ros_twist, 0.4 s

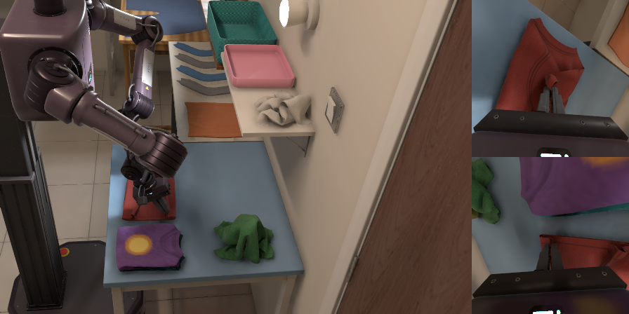R 340 -97 29, 44 0 -90, -90 0 -44, 3. L 297 158 39, 40 17 -90, 86 28 43, 4. Base. Camera 301 -1248 1203, 17 76 -63, 99 -14 9

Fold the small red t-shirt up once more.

right_twist: {linear: {x: -0.003, y: 0.001, z: -0.010}, angular: {x: 0.00, y: -0.06, z: 0.00}}
right_gripper: {position: 0.006}
left_twist: {linear: {x: -0.006, y: 0.002, z: -0.026}, angular: {x: -0.04, y: -0.05, z: 0.10}}
left_gripper: {position: 0.006}
cmd_vel: {linear: {x: 0.000, y: 0.000}, angular: {z: 0.000}}
